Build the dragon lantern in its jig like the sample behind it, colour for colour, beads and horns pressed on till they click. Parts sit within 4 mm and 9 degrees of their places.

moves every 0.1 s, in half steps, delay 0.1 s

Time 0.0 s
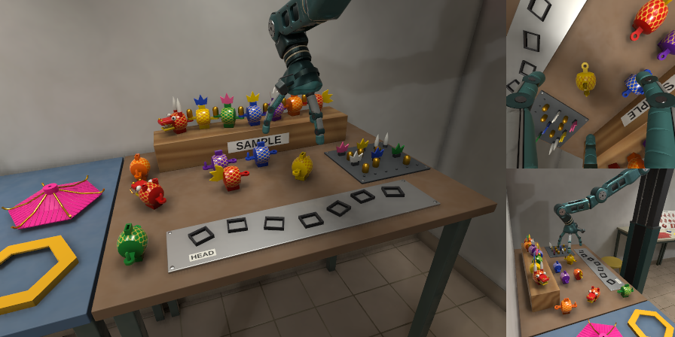C528 R522564429500600500457500590148t500416653i573542653m427542653e533482387

hold
B503500505
B509500518
B518501537
R494502502 B526501552
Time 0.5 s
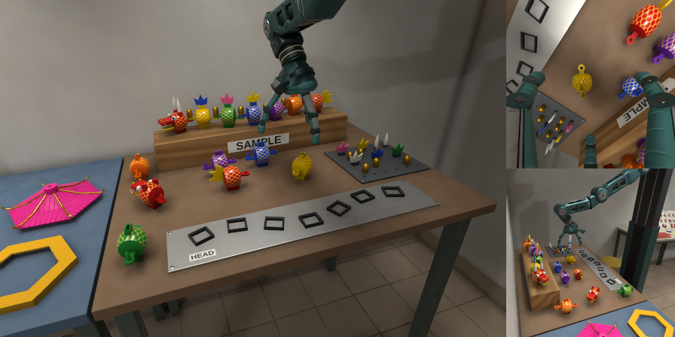C528 R517564429500600500454500589148t500416653i573542653m427542653e530482387

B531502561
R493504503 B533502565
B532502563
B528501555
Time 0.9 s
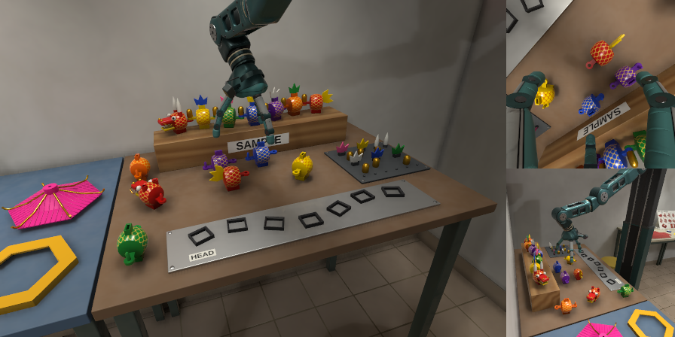C528 R486565431500600500438500578148t500416653i573542653m427542653e509482391

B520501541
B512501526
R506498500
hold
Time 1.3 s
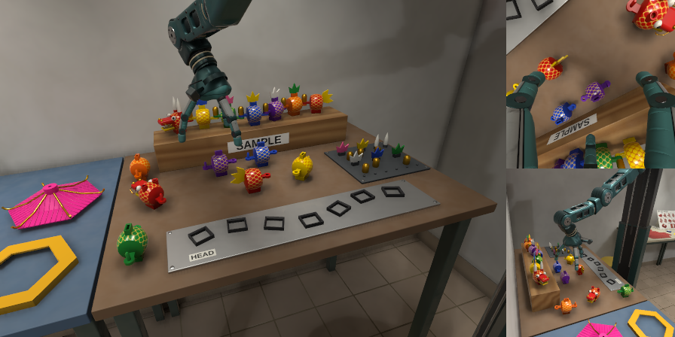C528 R469564428501600500430501571148t500416653i573542653m427542653e493482392

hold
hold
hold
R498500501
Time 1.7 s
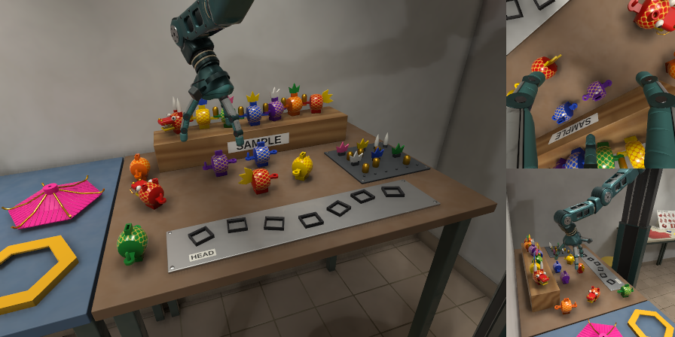C528 R470564429500600500430500571148t500416653i573542653m427542653e493481392

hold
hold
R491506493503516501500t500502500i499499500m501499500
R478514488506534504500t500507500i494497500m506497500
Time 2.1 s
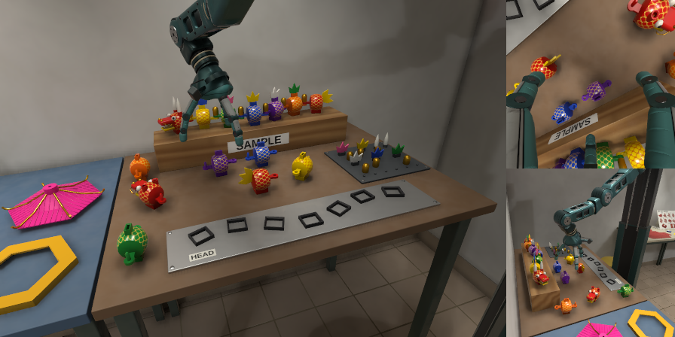C528 R470564429500600500431500572148t500416653i573542653m427542653e494482392

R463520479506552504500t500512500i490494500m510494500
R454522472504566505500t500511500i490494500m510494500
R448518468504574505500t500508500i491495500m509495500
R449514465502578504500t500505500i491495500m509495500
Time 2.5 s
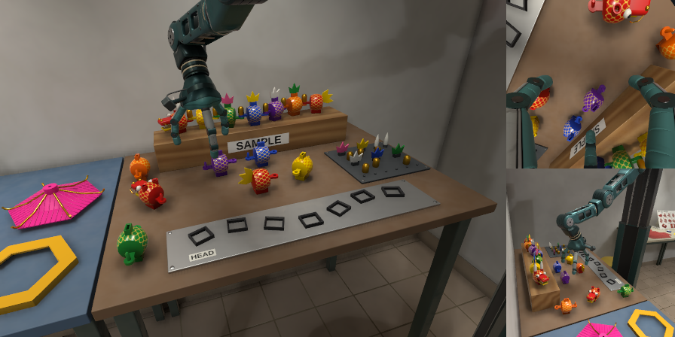C528 R461568424499600505466495594127t500428653i562536653m438536653e493484390

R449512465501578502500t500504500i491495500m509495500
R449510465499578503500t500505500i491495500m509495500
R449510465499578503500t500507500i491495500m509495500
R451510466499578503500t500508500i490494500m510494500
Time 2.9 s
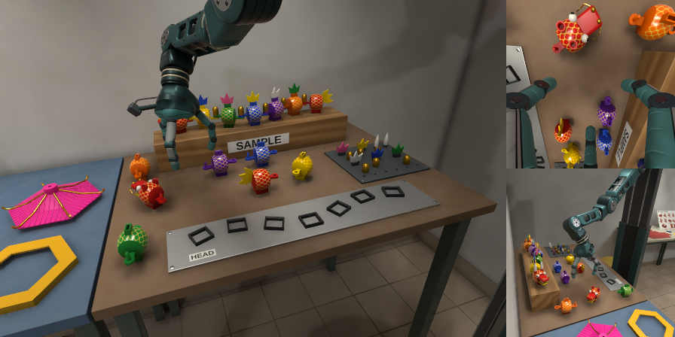C528 R450571416501600506523494597107t500434653i552530653m448530653e494491383

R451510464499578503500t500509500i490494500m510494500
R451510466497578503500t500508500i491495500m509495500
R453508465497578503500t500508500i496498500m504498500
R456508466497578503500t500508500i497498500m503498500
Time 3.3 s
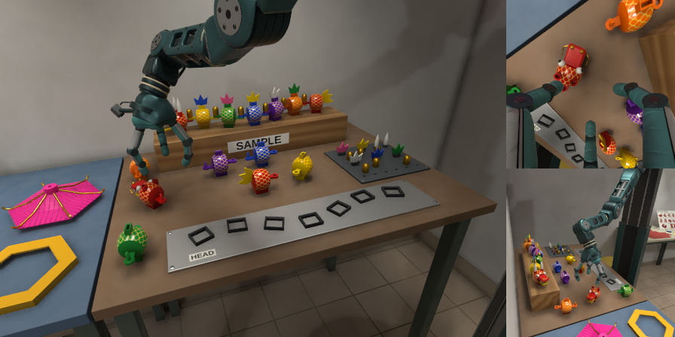C528 R440573409502600503573496568083t500445653i541524653m459524653e496499374

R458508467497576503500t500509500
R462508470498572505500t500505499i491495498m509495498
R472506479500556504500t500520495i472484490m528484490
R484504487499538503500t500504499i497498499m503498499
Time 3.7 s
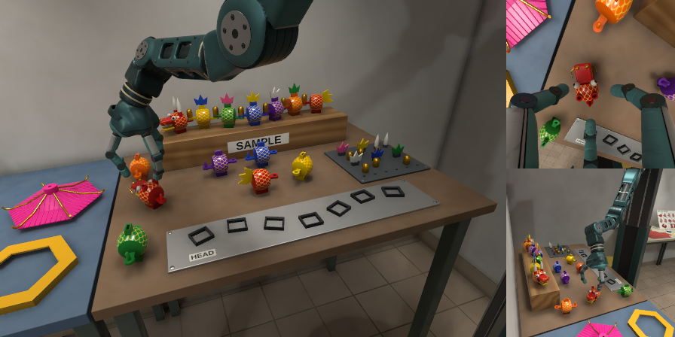C528 R431575402501600500598499521068t500454652i535520652m465520652e498504366

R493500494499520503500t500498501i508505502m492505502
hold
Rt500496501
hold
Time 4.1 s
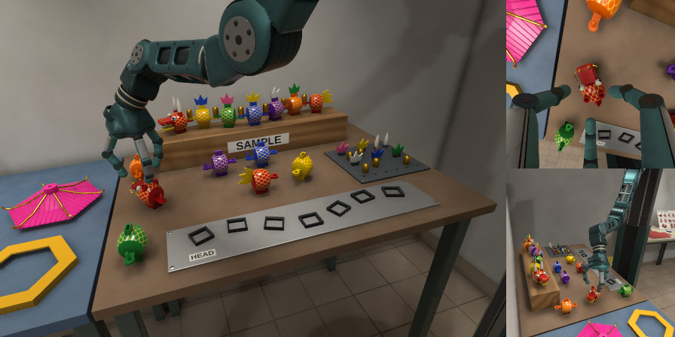C528 R429575401500600500600500508069t500456652i537521652m463521652e499506363

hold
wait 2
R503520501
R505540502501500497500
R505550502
